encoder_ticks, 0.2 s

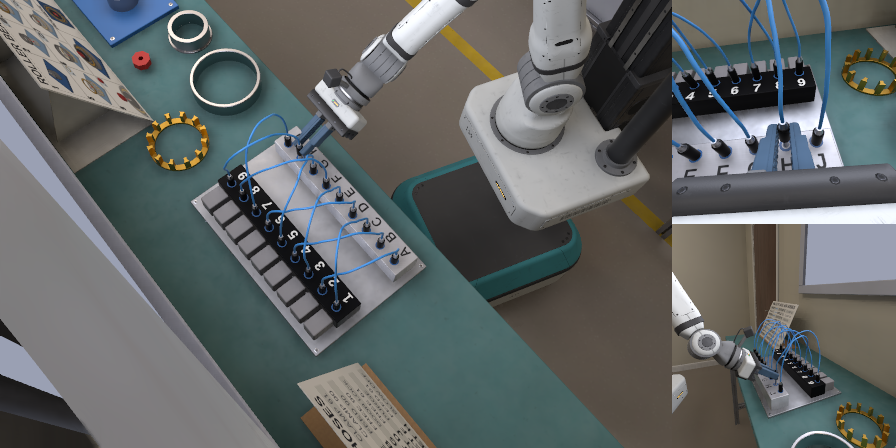R joints 17 11 137 125 33 -149, 566 -51 91, 81 22 -55, 26 -97 0, 12. Torso joints 412. Base. Camera 760 547 1195, -16 -35 -92, -93 37 2
2243,2173,3609,3466,2424,358,12,412,0,0,2048

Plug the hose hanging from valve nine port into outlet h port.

2242,2190,3612,3492,2435,328,0,412,0,0,2048
